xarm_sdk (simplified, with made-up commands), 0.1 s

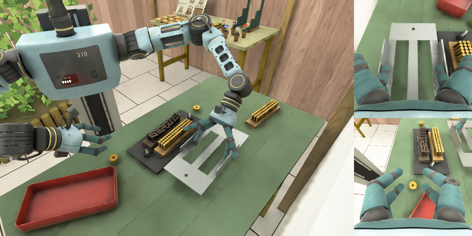R 409 31 134, -38 69 -62, 88 48 0, 38, tips 19 -27 131, 19 27 131, -19 27 131, -19 -27 131. L 532 353 87, 35 -66 -67, -88 -47 1, 112, tips 19 95 113, 19 -94 113, -19 -61 133, -19 61 133. Base. Camera 916 107 582, -72 26 -64, 36 93 -3
right.set_servo_cartesian([408.9, 31.1, 134.2, -179.8, -52.0, 118.2])
right.set_gripper_position(288)
right.move_thumb(19.0, -27.1, 130.7)
right.move_index(18.6, 26.9, 130.9)
right.move_middle(-18.6, 27.2, 130.9)
right.move_ring(-18.6, -27.3, 130.7)
left.set_servo_cartesian([532.0, 352.6, 87.1, 179.5, -47.9, -61.3])
left.set_gripper_position(850)
left.move_thumb(18.6, 94.7, 112.8)
left.move_index(18.6, -94.2, 113.2)
left.move_middle(-18.6, -60.5, 132.9)
left.move_ring(-18.6, 60.7, 132.8)
base.move(0.0, 0.0, 0.0)

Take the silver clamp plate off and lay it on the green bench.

right.set_servo_cartesian([408.2, 30.9, 134.4, -179.9, -52.0, 118.3])
right.set_gripper_position(284)
right.move_thumb(19.0, -27.5, 130.8)
right.move_index(18.6, 26.4, 130.8)
right.move_middle(-18.6, 27.4, 131.1)
right.move_ring(-18.6, -27.8, 130.6)
left.set_servo_cartesian([534.5, 353.9, 50.4, 180.0, -47.9, -61.2])
left.move_thumb(18.6, 94.9, 112.8)
left.move_index(18.6, -94.5, 112.9)
left.move_middle(-18.6, -117.6, 71.3)
left.move_ring(-18.6, 117.6, 71.1)
base.move(0.1, 0.0, 0.0)
